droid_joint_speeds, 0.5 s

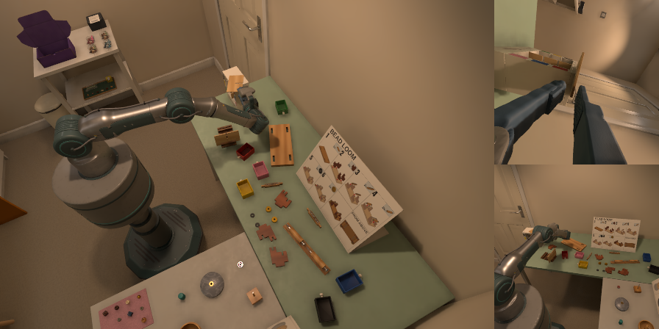R joints 35 83 49 -92 -92 137, 745 -203 191, 53 85 0, 1 0 100, 20. Torso joints 264. Base. Camera -55 -995 1164, 39 41 -82, 61 -78 -10

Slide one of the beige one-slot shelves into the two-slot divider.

[-0.02, -0.15, 0.25, 0.64, -0.04, -0.32, 0.78, 0.000, 0.000, 0.000, 0.000]
